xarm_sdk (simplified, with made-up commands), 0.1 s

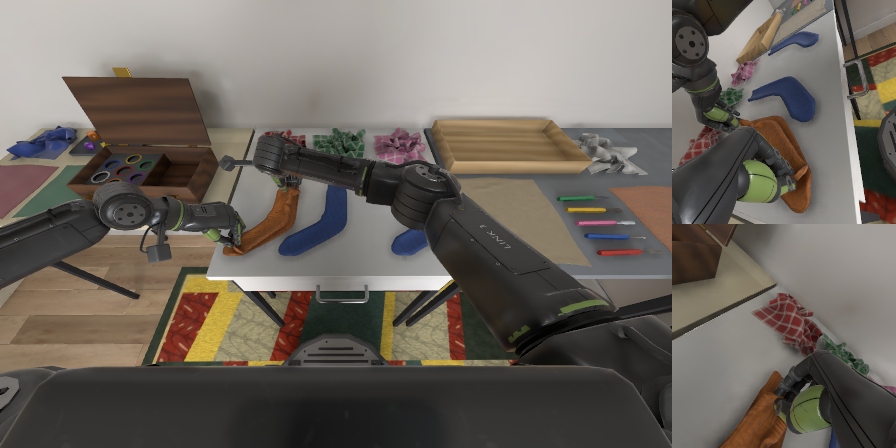R 561 151 811, 0 0 -100, 100 9 0, 0, tips 16 43 122, 20 56 125, 4 55 124, -12 52 122, -28 54 109. L 375 253 814, 1 0 -100, -55 83 0, 0, tips 14 -39 126, 19 -52 126, 3 -50 125, -13 -47 122, -28 -49 110. Base. Head 0 55. Camera 94 3 1293, 57 0 -82, 0 -100 0
right.set_servo_cartesian([560.6, 150.9, 810.9, 179.9, 0.2, 95.0])
right.set_gripper_position(0)
right.move_thumb(15.7, 42.8, 121.9)
right.move_index(20.3, 55.9, 124.8)
right.move_middle(4.1, 54.6, 123.6)
right.move_ring(-12.3, 51.6, 121.7)
right.move_little(-27.7, 54.1, 109.4)
left.set_servo_cartesian([375.0, 252.5, 814.3, -180.0, 0.5, -146.4])
left.set_gripper_position(0)
left.move_thumb(14.3, -38.7, 125.7)
left.move_index(19.3, -52.0, 126.0)
left.move_middle(3.4, -50.2, 124.9)
left.move_ring(-12.5, -46.8, 122.0)
left.move_little(-28.0, -49.2, 109.6)
base.move(0.0, 0.0, 0.0)
head.move(-0.1, 55.0)

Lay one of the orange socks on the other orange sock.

right.set_servo_cartesian([560.9, 150.6, 810.9, 179.9, 0.2, 95.0])
right.move_thumb(16.5, 51.2, 118.4)
right.move_index(20.1, 48.8, 122.2)
right.move_middle(4.1, 54.5, 123.3)
right.move_ring(-12.3, 52.6, 121.7)
right.move_little(-27.6, 55.0, 109.4)
left.set_servo_cartesian([374.9, 253.4, 814.6, -180.0, 0.5, -146.4])
left.move_thumb(16.7, -59.9, 117.9)
left.move_index(19.8, -39.5, 121.4)
left.move_middle(4.2, -47.2, 123.5)
left.move_ring(-12.5, -48.3, 122.0)
left.move_little(-27.9, -49.6, 109.6)
head.move(-0.3, 55.1)
